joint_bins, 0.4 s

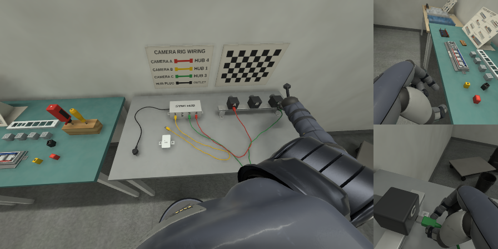R joints -14 56 25 63 15 -53 107, 339 -842 104, 45 -24 -86, -43 -90 3, 4, tips 16 32 124, 16 57 126, 6 45 63, -10 43 56, -22 42 51. L joints 3 116 -50 128 -6 -46 -167, 428 520 254, 70 -19 -68, -26 -97 0, 16, tips 15 -25 124, 15 -69 126, 6 -43 74, -10 -41 66, -21 -39 60. Torso joints 841. Base. Head -27 53. Camera 116 -34 694, 53 -27 -80, -46 -89 0

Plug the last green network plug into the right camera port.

139 130 121 118 130 131 124 0 128 128 128 128 128 128 128 128 128 128 128 128 128 128 128 128 128 129 128 128 128 128 41 128 128 128 128 128 128 128 128 128 128 128 128 128 128 128 128 128 128 128 128 128
